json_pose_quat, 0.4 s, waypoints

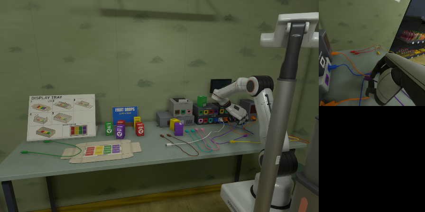R 641 -199 874, 30 -28 -91, -67 -74 1, 0, tips 25 51 154, 27 78 157, 9 64 88, -14 61 79, -32 60 72. Base. Camera -563 670 1391, 94 -21 -27, -21 -98 1
{"arm": {"position": [0.641, -0.199, 0.874], "rotation": [0.080, 0.913, -0.348, 0.197], "gripper": 0.000, "thumb": [0.025, 0.051, 0.154], "index": [0.027, 0.078, 0.157], "middle": [0.009, 0.064, 0.088], "ring": [-0.014, 0.061, 0.079], "little": [-0.032, 0.060, 0.072]}, "base": [0.000, 0.000, 0.000]}

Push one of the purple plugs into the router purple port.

{"arm": {"position": [0.672, -0.229, 0.877], "rotation": [0.049, 0.953, -0.214, 0.207], "thumb": [0.028, 0.075, 0.141], "index": [0.031, 0.055, 0.141], "little": [-0.031, 0.060, 0.072]}}
